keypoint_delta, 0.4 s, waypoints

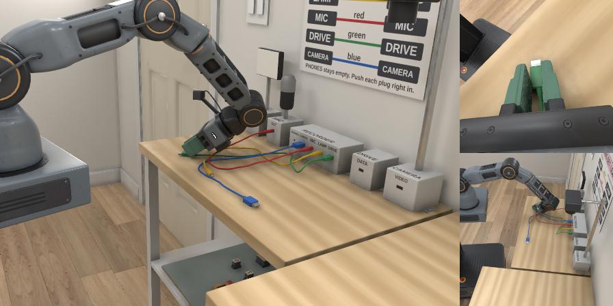R -87 383 1130, -79 60 12, 15 0 99, 16. Base. Camera 1207, 1 33 94, 100 -3 0

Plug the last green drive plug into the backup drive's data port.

R524440457510500564515500530 B500500500
